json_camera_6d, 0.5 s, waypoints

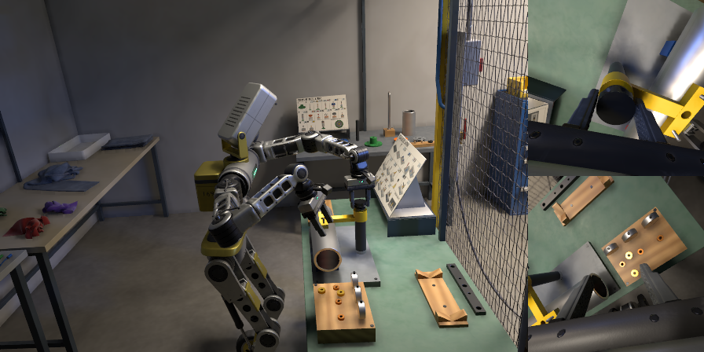R 204 165 1432, 49 83 26, -41 48 -77, 68. L 385 113 1736, 10 93 35, -99 13 -6, 51. Base. Camera 1775, -10 -93 -35
{"right": {"position": [0.204, 0.165, 1.432], "rotation": [0.769, -0.270, -0.579, -0.412, 0.483, -0.773], "gripper": 0.068}, "left": {"position": [0.385, 0.113, 1.736], "rotation": [0.101, 0.341, -0.935, -0.990, 0.131, -0.060], "gripper": 0.051}, "base": [0.000, 0.000, 0.000]}

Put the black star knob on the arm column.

{"right": {"position": [0.204, 0.165, 1.432], "rotation": [0.769, -0.270, -0.579, -0.412, 0.482, -0.773], "gripper": 0.068}, "left": {"position": [0.384, 0.114, 1.737], "rotation": [-0.688, 0.319, -0.651, -0.719, -0.182, 0.671], "gripper": 0.038}, "base": [0.000, 0.000, 0.000]}
